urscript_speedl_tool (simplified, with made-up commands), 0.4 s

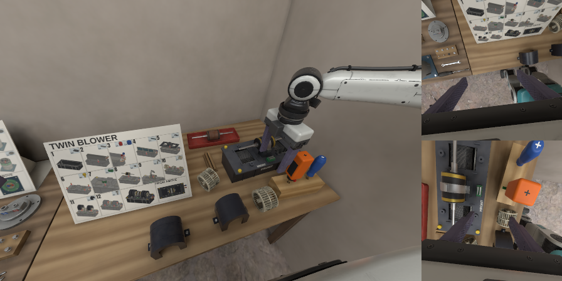R 215 377 327, 0 100 1, 32 1 -95, 90. L -375 174 88, 0 100 0, 97 0 25, 128. Base. Camera 562, 0 67 74, 100 0 0

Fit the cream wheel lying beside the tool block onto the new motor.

right: speedl(in_tool([-0.070, 0.134, 0.105, 0.00, -0.01, 0.00]), a=5)
right: rq_move(56)
left: speedl(in_tool([0.000, 0.000, 0.000, 0.00, 0.00, 0.00]), a=5)
left: rq_move(0)
set_base([0.000, 0.000, 0.000])
